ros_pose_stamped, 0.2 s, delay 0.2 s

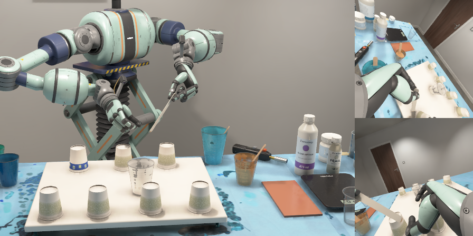R 508 -374 916, 77 26 -58, 44 -88 20, 26, tips 16 18 108, 16 74 108, 6 44 73, -10 40 65. L 571 -277 1007, -7 -88 -47, -85 -20 49, 0, tips 15 -37 124, 18 -49 125, 6 -44 64, -10 -42 57. Camera 1502 -1461 1418, -58 75 -30, 79 62 1
right_pose: {position: {x: 0.5082, y: -0.3745, z: 0.9163}, orientation: {x: -0.853, y: -0.248, z: -0.458, w: 0.016}}
right_gripper: {position: 0.0263}
right_thumb: {thumb_x: 0.0156, thumb_y: 0.0177, thumb_z: 0.1077}
right_index: {index_x: 0.0163, index_y: 0.0743, index_z: 0.1076}
right_middle: {middle_x: 0.0064, middle_y: 0.0437, middle_z: 0.0730}
right_ring: {ring_x: -0.0101, ring_y: 0.0401, ring_z: 0.0651}
left_pose: {position: {x: 0.5715, y: -0.2768, z: 1.0072}, orientation: {x: 0.740, y: -0.432, z: 0.224, w: 0.464}}
left_gripper: {position: 0.0000}
left_thumb: {thumb_x: 0.0149, thumb_y: -0.0373, thumb_z: 0.1242}
left_index: {index_x: 0.0176, index_y: -0.0492, index_z: 0.1250}
left_middle: {middle_x: 0.0061, middle_y: -0.0436, middle_z: 0.0640}
left_ring: {ring_x: -0.0101, ring_y: -0.0416, ring_z: 0.0569}

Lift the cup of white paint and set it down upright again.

right_pose: {position: {x: 0.5472, y: -0.4697, z: 0.9220}, orientation: {x: -0.868, y: -0.202, z: -0.451, w: 0.051}}
right_gripper: {position: 0.0281}
right_thumb: {thumb_x: 0.0161, thumb_y: 0.0170, thumb_z: 0.1065}
right_index: {index_x: 0.0158, index_y: 0.0765, index_z: 0.1072}
right_middle: {middle_x: 0.0064, middle_y: 0.0438, middle_z: 0.0734}
right_ring: {ring_x: -0.0101, ring_y: 0.0402, ring_z: 0.0658}
left_pose: {position: {x: 0.5991, y: -0.2816, z: 1.0787}, orientation: {x: 0.693, y: -0.549, z: 0.263, w: 0.386}}
left_thumb: {thumb_x: 0.0162, thumb_y: -0.0463, thumb_z: 0.1214}
left_index: {index_x: 0.0185, index_y: -0.0419, index_z: 0.1226}
left_middle: {middle_x: 0.0061, middle_y: -0.0446, middle_z: 0.0633}
left_ring: {ring_x: -0.0101, ring_y: -0.0425, ring_z: 0.0561}
